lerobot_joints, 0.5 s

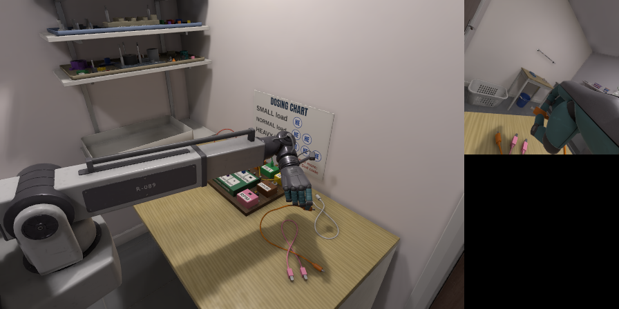R joints 14 86 176 -62 -109 112, 581 -324 179, -23 -42 -88, -61 -64 46, 0, tips 20 37 104, 19 58 104, 7 32 70, -8 28 64, -17 31 56. Torso joints 702. Base. Camera 45 -591 693, 60 63 -49, 72 -70 -3
{"j1.pos": 14.1, "j2.pos": 85.6, "j3.pos": 176.3, "j4.pos": -61.6, "j5.pos": -109.1, "j6.pos": 111.6, "grip.pos": 0, "thumb_x.pos": 20.3, "thumb_y.pos": 36.6, "thumb_z.pos": 104.0, "index_x.pos": 19.2, "index_y.pos": 57.7, "index_z.pos": 103.6, "middle_x.pos": 7.2, "middle_y.pos": 32.4, "middle_z.pos": 69.8, "ring_x.pos": -7.8, "ring_y.pos": 28.4, "ring_z.pos": 64.4, "little_x.pos": -16.7, "little_y.pos": 31.0, "little_z.pos": 56.4, "t1.pos": 701.8, "forward.pos": 0.0, "left.pos": 0.0, "turn_left.pos": 0.0}

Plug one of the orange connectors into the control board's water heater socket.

{"j1.pos": 10.2, "j2.pos": 88.6, "j3.pos": 142.9, "j4.pos": -71.7, "j5.pos": -108.8, "j6.pos": 89.6, "grip.pos": 0, "thumb_x.pos": 21.5, "thumb_y.pos": 57.4, "thumb_z.pos": 87.9, "index_x.pos": 22.9, "index_y.pos": 39.6, "index_z.pos": 90.7, "middle_x.pos": 7.2, "middle_y.pos": 32.4, "middle_z.pos": 69.8, "ring_x.pos": -8.0, "ring_y.pos": 28.6, "ring_z.pos": 62.8, "little_x.pos": -16.6, "little_y.pos": 30.8, "little_z.pos": 58.0, "t1.pos": 701.9, "forward.pos": 0.0, "left.pos": -0.1, "turn_left.pos": 0.0}
